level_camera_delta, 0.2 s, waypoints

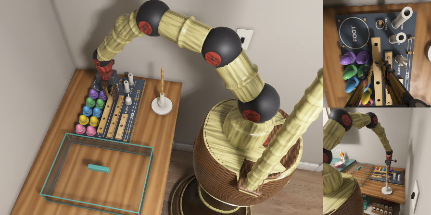R -250 1161 862, -1 100 0, 99 1 -16, 25. Base. Camera 1236, 1 83 56, 100 -1 0

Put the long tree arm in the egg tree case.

R500503499500500500489 B500500500
